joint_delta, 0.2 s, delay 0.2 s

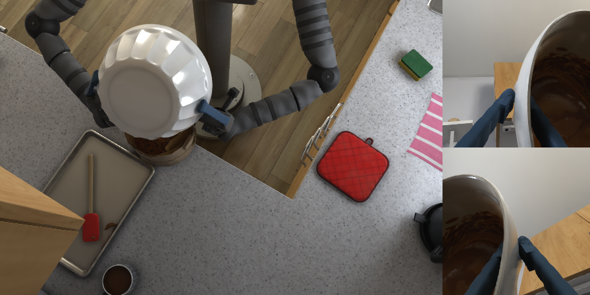R joints 59 48 -82 96 -82 -119 -8, 494 -224 1234, -4 20 98, 3 -98 20, 5. L joints 62 26 -86 90 -86 -98 -15, 541 28 1233, 12 -27 96, -34 -92 -21, 6. Camera 883 115 2120, -26 -2 -97, -10 100 0

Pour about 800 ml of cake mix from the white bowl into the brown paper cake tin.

R511504495507504521495495 L510506498523516532493494
